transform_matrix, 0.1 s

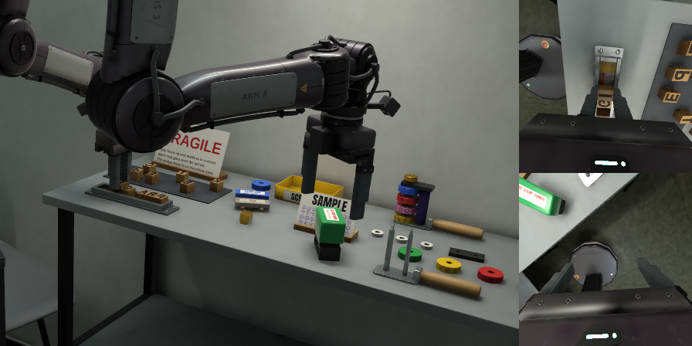R 412 -164 972, 0 0 -100, 0 -100 0, 110. L 293 374 838, 0 0 -100, 86 51 0, 25. Base. Camera -275 -949 1329, 55 78 -30, 83 -55 9
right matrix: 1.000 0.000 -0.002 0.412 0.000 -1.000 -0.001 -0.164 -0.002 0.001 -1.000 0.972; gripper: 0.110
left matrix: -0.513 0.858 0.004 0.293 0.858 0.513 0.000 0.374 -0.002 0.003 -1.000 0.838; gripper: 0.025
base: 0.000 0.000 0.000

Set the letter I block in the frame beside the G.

right matrix: 1.000 0.000 -0.001 0.412 0.000 -1.000 0.000 -0.164 -0.001 0.000 -1.000 0.972
left matrix: -0.512 0.859 0.004 0.299 0.859 0.512 0.001 0.363 -0.002 0.004 -1.000 0.833; gripper: 0.000
